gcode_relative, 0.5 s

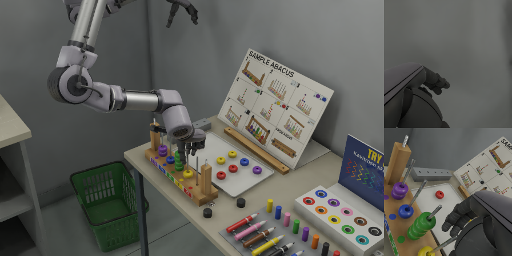R 206 -314 115, 0 -1 -100, 67 74 0, 39, tips 15 19 124, 23 73 125, 5 73 125, -12 41 58, -27 39 52. L 425 338 290, 0 0 -100, -100 0 0, 96, tips 15 12 123, 26 -105 124, 5 -106 125, -16 -106 122, -40 -102 103. Base. Camera -230 -1516 1073, 29 78 -55, 93 -35 0

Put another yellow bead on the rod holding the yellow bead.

T1 G91 G1 X63.5 Y25.6 Z17.6 A0.2 B0.2 C6.5 S43.0
T1 M100 (ring) 0.2 -1.1 5.2
T1 M100 (little) 0.1 -0.8 4.4
